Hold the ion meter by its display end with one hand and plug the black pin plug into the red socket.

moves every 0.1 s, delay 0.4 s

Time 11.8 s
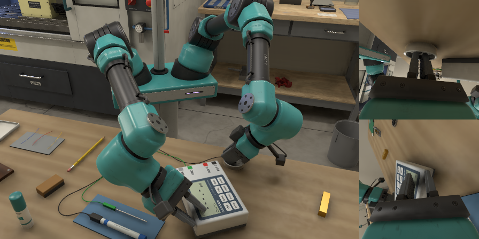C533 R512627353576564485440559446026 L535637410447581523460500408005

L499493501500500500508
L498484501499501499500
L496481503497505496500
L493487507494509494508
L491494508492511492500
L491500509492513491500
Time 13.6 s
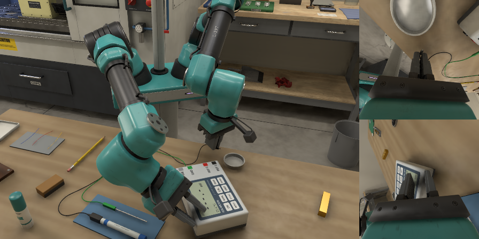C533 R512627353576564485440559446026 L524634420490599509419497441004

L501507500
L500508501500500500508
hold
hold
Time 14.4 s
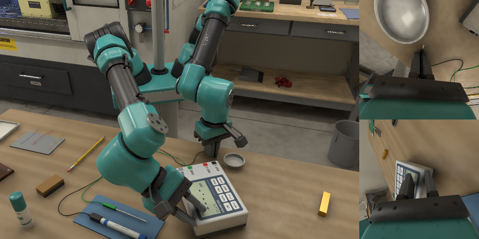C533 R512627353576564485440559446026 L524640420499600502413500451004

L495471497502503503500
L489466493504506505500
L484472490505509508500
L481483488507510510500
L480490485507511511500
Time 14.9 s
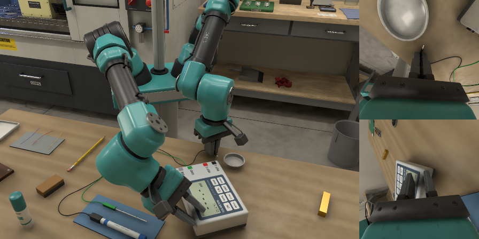C533 R512627353576564485440559446023 L524637420498600502413500451003

L482494483506510510500
L491500481504506506500
L498505481
L500505487500501501500
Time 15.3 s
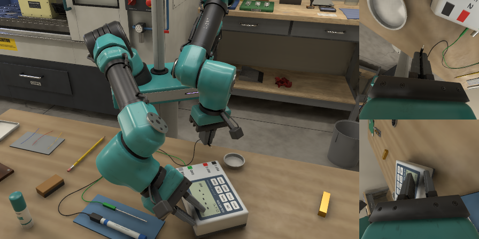C533 R512627353575564485440559446023 L518626416488599510408493461003

hold
L500500499500500500500
hold
hold
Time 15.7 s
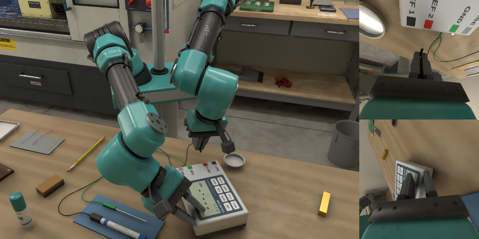C533 R512627353575564485440559446023 L513625408481596518406486470003

R503508501499500501495 L501507501501500500500
L501513502501500501500
L501515500501500501500
R504509501500499501500 L501513498
L501512498
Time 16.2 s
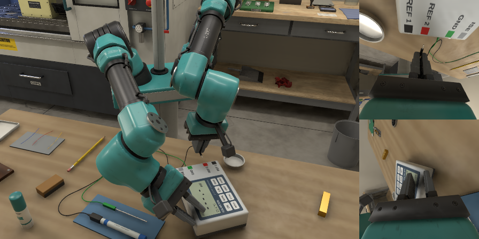C533 R512627353575564485440559446023 L513626407480596518405486471003

L501510498
L500507499
hold
hold
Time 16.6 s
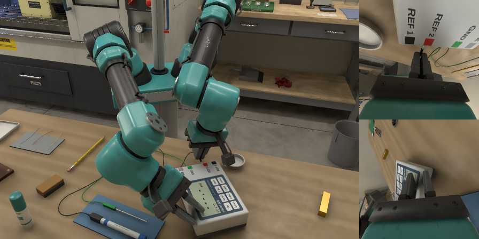C533 R512627353576564485440558445020 L514632407479596519406486470003

hold
L500500498
L501500497
L501500498
L501500498
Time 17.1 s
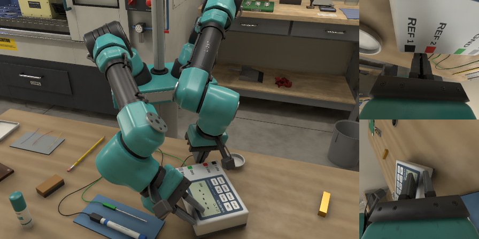C533 R512627353576564485440558445020 L514634407479596519406486470003

L500500498
L501500497
L501500497
L501500497
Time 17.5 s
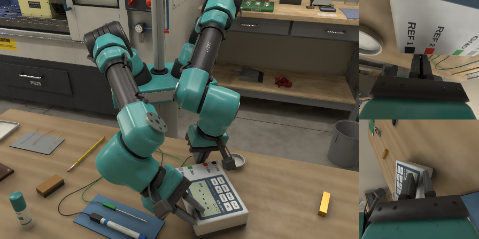C533 R512627353576564485440558445020 L514634406479596519406486470003

hold
hold
hold
L501500497
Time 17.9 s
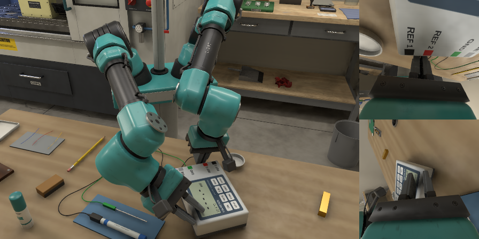C533 R512627353576564485440558445020 L514634405479596519406486470003

L502500495
L502500493
L502500492
L502500493
L502500494
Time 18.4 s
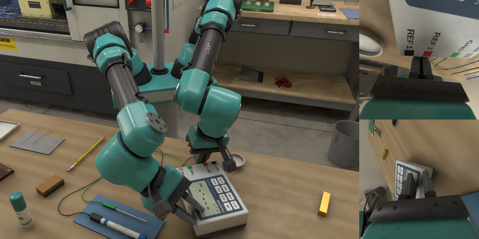C533 R512627353576564485440558445020 L515634405479596520406486470003

L502500494
hold
hold
L501500496
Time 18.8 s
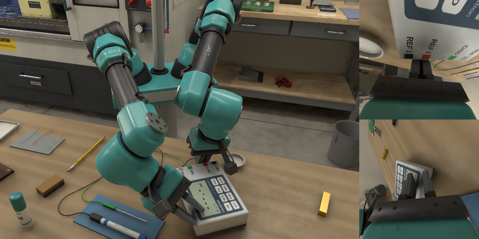C533 R512627353576564485440558445020 L515634403479596520406486470003

L500500497
L500500498
L500500500
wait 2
R503509501500500501526 L499499499500500500537
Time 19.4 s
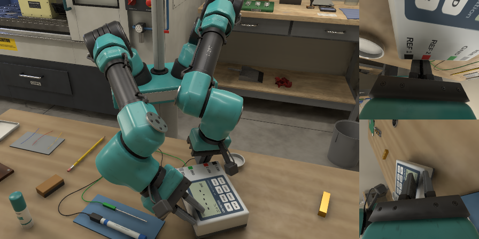C533 R512627353576564485440558445019 L515634403479596520406486470003

hold
hold
R501504500 L501501500
hold
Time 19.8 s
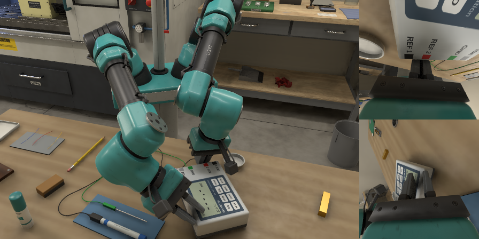C533 R512627353576564485440558445019 L515634403480596519406486470003

R500501500 L500498500
R498497500 L501488500
R497493501 L503478503
R495487502 L508472514
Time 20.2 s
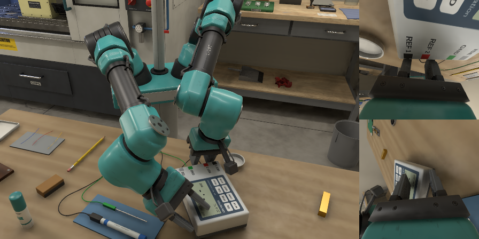C533 R513629354575564485440558445046 L515634403480596519406486470035

R493484503 L513473527
R489480505 L517478537
R487480508 L519484543
R485480509 L520486545
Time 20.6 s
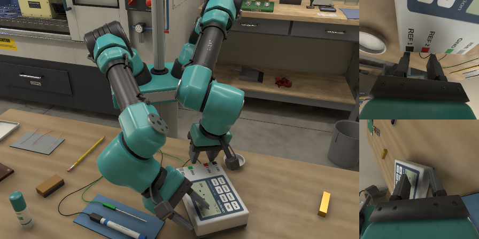C533 R512627354575564485440558445045 L516629403480596519406486470040

R485482510 L520486544
R487483509 L520486543
R489485508 L520487542
R491489506 L517489537
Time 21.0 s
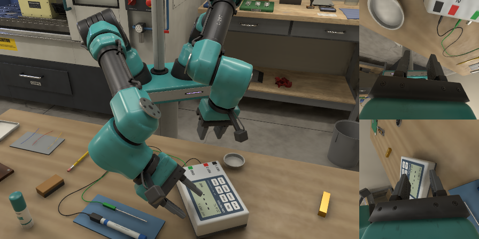C533 R508620356575564485440558445045 L522620418479596519406486470040

R493492505 L513491529
R496496503 L507495516
hold
L500500500
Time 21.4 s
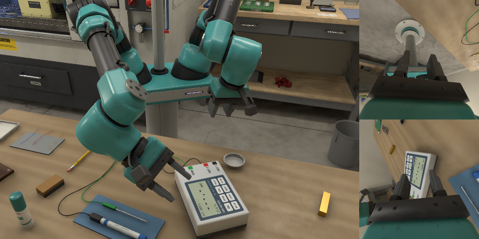C533 R502612360575564485440558445045 L531614437479596519406485470040

hold
hold
hold
hold
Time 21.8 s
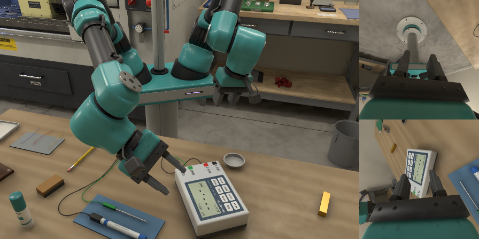C533 R500610361575564485440558445045 L534611445479596519406486470040

hold
hold
hold
hold
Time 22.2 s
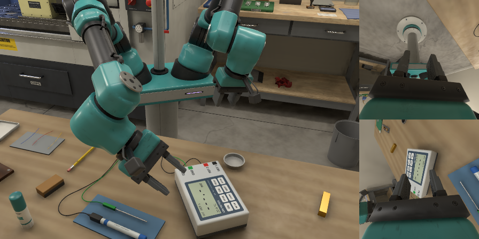C533 R500610361575564485440558445045 L534611445480596519406486470040

hold
hold
hold
hold
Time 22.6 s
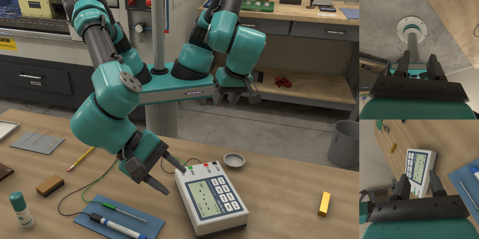C533 R500610361575564485440558445045 L534611445480596519406486470040

done
